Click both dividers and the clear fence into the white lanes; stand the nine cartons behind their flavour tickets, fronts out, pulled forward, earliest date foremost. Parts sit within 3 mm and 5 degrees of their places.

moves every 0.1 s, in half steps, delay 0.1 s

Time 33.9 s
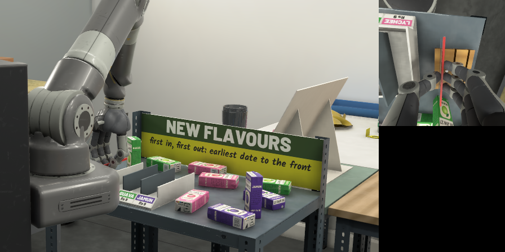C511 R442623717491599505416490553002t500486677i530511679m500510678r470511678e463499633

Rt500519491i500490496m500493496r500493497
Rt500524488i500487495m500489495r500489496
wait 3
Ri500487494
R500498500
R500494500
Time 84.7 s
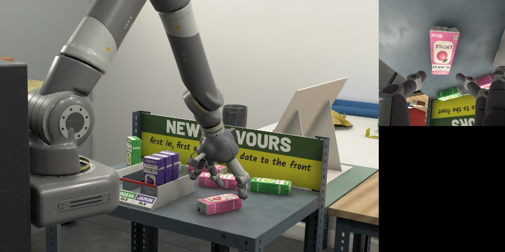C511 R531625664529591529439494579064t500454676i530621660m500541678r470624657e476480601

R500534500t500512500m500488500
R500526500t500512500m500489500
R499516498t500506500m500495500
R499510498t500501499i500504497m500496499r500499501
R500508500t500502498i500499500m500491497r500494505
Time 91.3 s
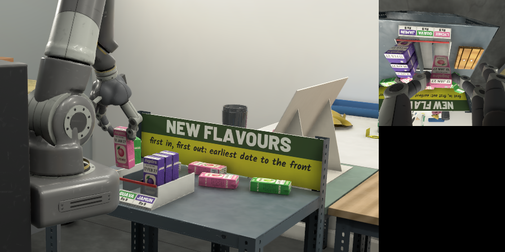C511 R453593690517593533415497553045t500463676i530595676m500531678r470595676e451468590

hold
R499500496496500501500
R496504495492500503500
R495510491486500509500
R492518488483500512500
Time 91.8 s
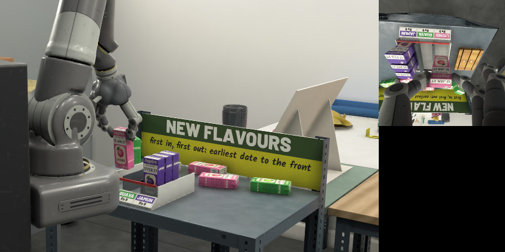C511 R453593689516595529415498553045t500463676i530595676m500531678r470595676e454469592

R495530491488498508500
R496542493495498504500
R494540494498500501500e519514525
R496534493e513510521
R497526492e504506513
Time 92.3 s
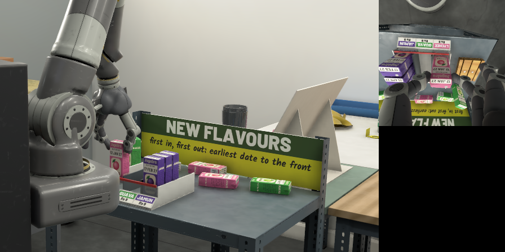C511 R451604687511597521415498552045t500463676i530595676m500531678r470595676e459472599

R496518493e498504507
R496510495
R499506498
R502504499
hold
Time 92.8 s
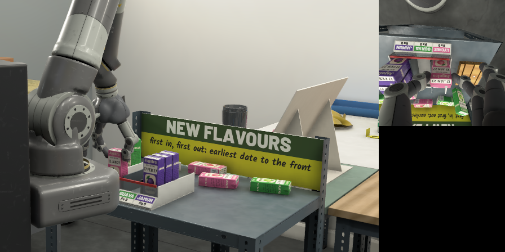C511 R450607686511597521415498552045t500463676i530595676m500531678r470595676e459473600

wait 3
R500502500t500507499m500490498
Rt500501500m500499500
Rt500498500m500501500
Rt500497500m500503500
Rt500496500m500503500
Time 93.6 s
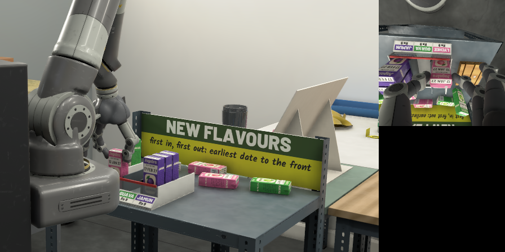C511 R450608686511597521415498552050t500460676i530595676m500534678r470595676e459473601

R499500498t500492500i500508496m500509500r500508496
R499492498t500484500i500517491m500517500r500516491
R500484500t500478500i500523486m500523500r500517490
R500472500t500475500i500519487m500527500r500516490
R503458501500504500500t500477500m500526500r500513491
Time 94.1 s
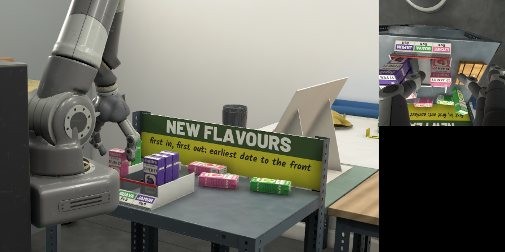C511 R450604686511597521415498552092t500441676i530616664m500556679r470612666e459472598

R515440512503518503500t500483499i500508493r500510493
R527436525506536506500t500489499m500509499r500508494
R542464537509554510500i500504497r500505496
R552498548513568513500i500502498
R557516553515572512500t500499500
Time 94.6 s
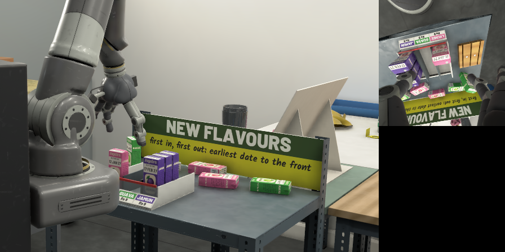C511 R459594694513596524443488581126t500424676i530624657m500573678r470624657e457471596

R557520551515572512500
R554522548517572513500
R554522549520572515500
R557522551520572515500
R557522551520572515500
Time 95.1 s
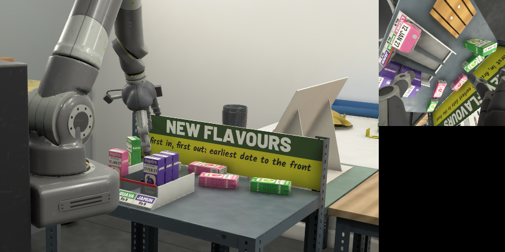C511 R475599708518595527511471595127t500424676i530624657m500573678r470625657e460477608

R554522549522570516500
R554522549522570516500
R556522549522570516500
R557524551523570518500
R555524551525568519500
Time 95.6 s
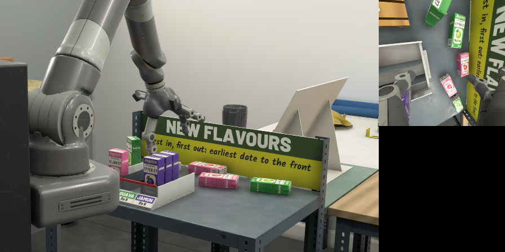C511 R490605722523592532572462559127t500424676i530624657m500573678r470625657e461485620

R554522549525568519500
R556522549525568519500
R554522549526568521500e505540540
R557522551526568521500e507544540
R556524549528566520500e503546541
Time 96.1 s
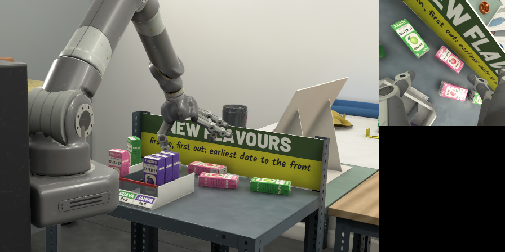C511 R506611735527589536596474492127t500424676i530624657m500573678r470625657e462496631

R552528548528564520500
R546528544525558519500
R533530531517540513500
R520528515511520507500
R508520504
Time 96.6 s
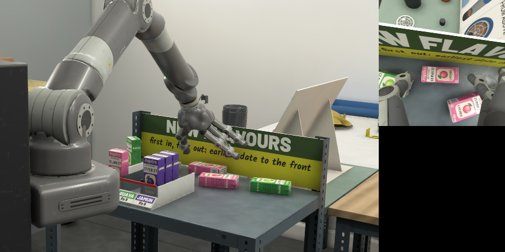C511 R517620745531587539585494447127t500424676i530624657m500573678r470625657e463508640

R501510502502502499500
R498506501
hold
hold
hold
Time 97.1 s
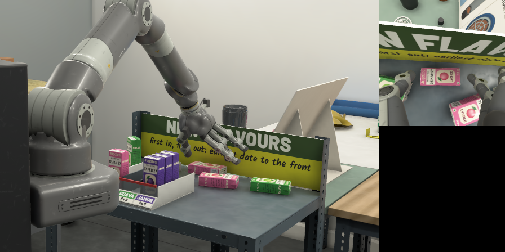C511 R517621745531587539584494447127t500424676i530624657m500573678r470625657e463509641

R499510498
R499520498
R502532499
R502534499
R500530500
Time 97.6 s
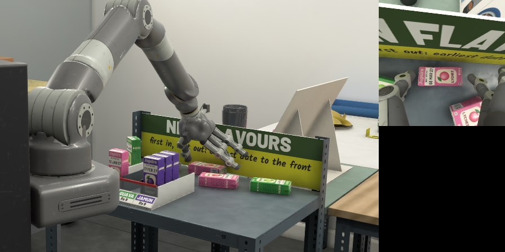C511 R517627745531587539584494447127t500424676i530624657m500573678r470625657e463512642

R498522501
R500514500
R499508498
hold
R500502500t500501500
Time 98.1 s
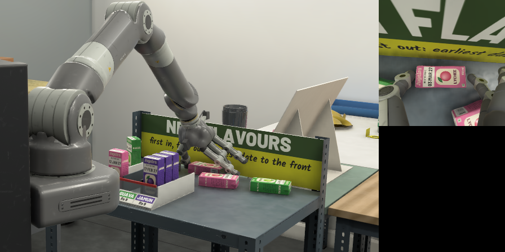C511 R517631745531587539584494447126t500424676i530624657m500573678r470625657e463514644

hold
hold
Rt500504500m500495500
Rt500512500m500488500
Rm500488500
Rt500509500m500494500
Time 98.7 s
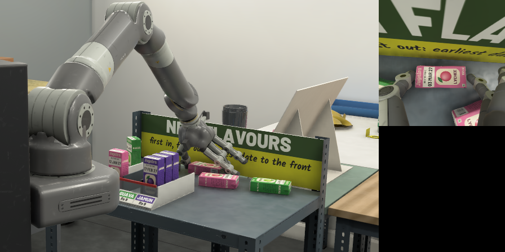C511 R517631745531587539584494447115t500429676i530624657m500567678r470625657e463514644

Rt500498501i500499501m500495501
Rt500502501i500496504m500486501r500497503
Rt500507502i500493506m500479501r500492506
Rt500510502i500492506m500482501r500491508
Rt500515501i500492506m500481500r500492506
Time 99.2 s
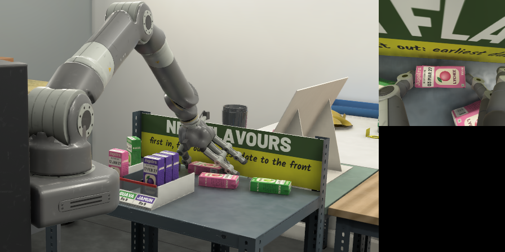C511 R517631745531586540584494447112t500428676i530620661m500563678r470619662e464514644

Ri500492506r500492506
Ri500492505r500492506
R500496500i500492505m500481500r500492505
R499488498500498500500i500492505r500492505
R501476491497494499500i500492505r500495503
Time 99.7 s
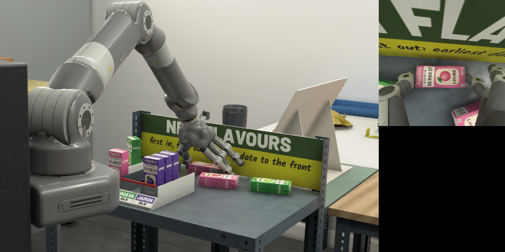C511 R517630745531587540585494447110t500430676i530607670m500563678r470606671e464514643

R504466480496488499500i500492505r500494503
R506462454491472503500i500491504
R508466428487456504500
R510466417487450504500i500495502r500496502
R507468418487448504500r500495502
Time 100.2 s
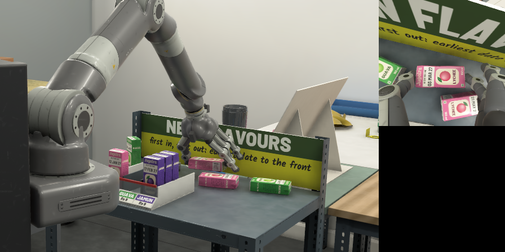C511 R518622733520590539595492471110t500431676i530596675m500563678r470600674e477502629

R506470422489446506500e588476410
R506474422494446506500
R509472419496448508500
R508470417496446508500
R506470416499444509500
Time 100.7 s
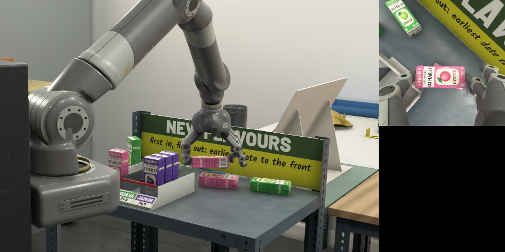C511 R519614709495593536596495526110t500430676i530595676m500563678r470595676e497496604

R507472413503442509500
R511470406508438510500
R509470400511436509500
R509476398514434510500e555532400
R507500411514442510500
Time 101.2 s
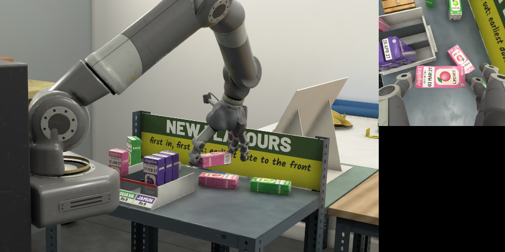C511 R520607686472590534570496571110t500430676i530595676m500563678r470595676e511500578

R506552448509466508500
R502588480502488506500
R499588498
R500566500
R499546498500500500500
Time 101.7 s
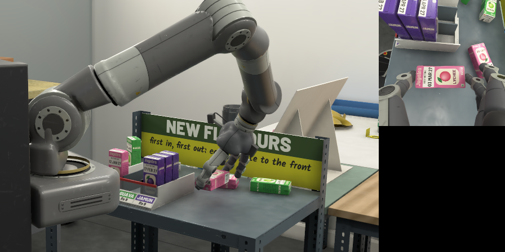C511 R521623676460586531553494584110t500430676i530595676m500563678r470595676e520513575

R499534498
R500522500
R500512500
R502506499
R500504500
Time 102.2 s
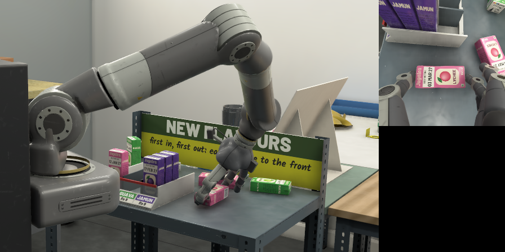C511 R521630676460586531553494584110t500430676i530595676m500563678r470595676e522516576

hold
hold
hold
R499500498t500508501m500489500r500499500
R499502498t500501500m500498500r500499500
Rt500499500m500501500r500501500
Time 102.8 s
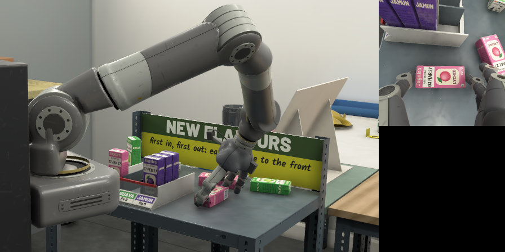C511 R521631676460586531553494584111t500430676i530595676m500564678r470594676e522516576

R500500500t500498500m500502500r500501500
Rt500497501m500503501
R500498500m500502500
R500494500m500501500
R500486500t500498500i500511494m500506500r500511494
R499472498500504500500i500520489r500517491
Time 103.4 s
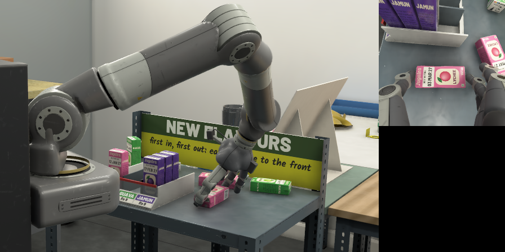C511 R521629676460586531553494584120t500426677i530596675m500568678r470597675e522516576

R499460496497510499500t500499499i500520488r500517490
R494454494488532496500i500518488r500516489
R491458490481552494500i500512491r500512490
R491474492486538496500i500509493r500511492
Rt500499500
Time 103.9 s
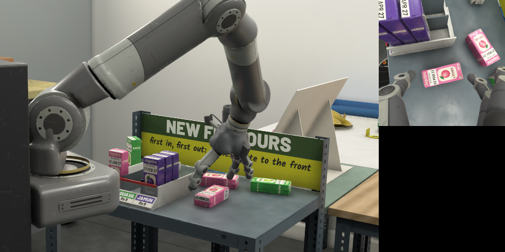C511 R519619674472591532575499566126t500424676i530622659m500573679r470621660e511499576

R504502499500502500500r500504497
R502502499500500500500e505504496
Ri500501499
hold
R500500500499504498500t500504500m500497500
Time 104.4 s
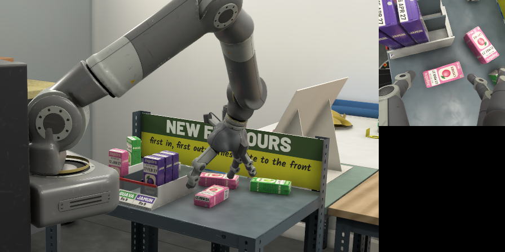C511 R520620674473591532576500565126t500424676i530624657m500573679r470625657e512500576

R494494494492530496500t500512500m500489500
R487490487487560494500
R483490487489572491500t500510500m500489500
R485492486491572492500t500506500m500489500
R489494487496568493500t500504500m500490500
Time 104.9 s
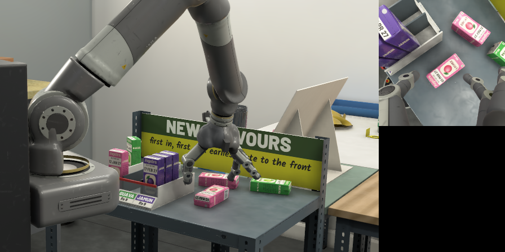C511 R517618671494594532598499520101t500436676i530625657m500560678r470625657e494484583

R490496489500560494500t500505500m500496500
R491498490502552493500t500508500m500496500
R493500492504544494500t500498500m500499500
R493502492505536496500t500501500i500498502m500492499r500498502
R493502492503534497500t500503500i500501500m500499500r500500499
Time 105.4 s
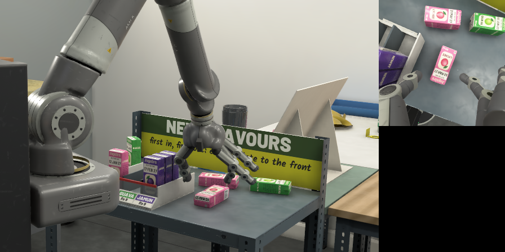C511 R515618668516593533595495469089t500439676i530624657m500551678r470624657e475476592

R494504494505534496500
R492512494505532496500t500505500m500502500r500500499
R496518493505528496500t500504500
R499516496503516497500i500499501m500493500r500503497
R500512500i500500499m500501500r500505495
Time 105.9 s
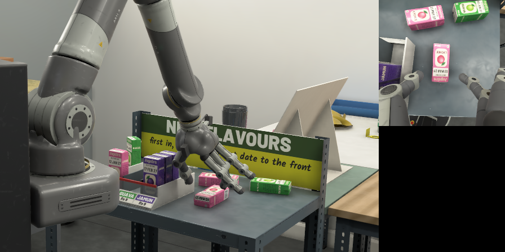C511 R514621667525591532585495448084t500444676i530624658m500551678r470619662e464475601

Rm500501500r500505496
hold
Ri500505496
R499500498i500505496r500504496
hold
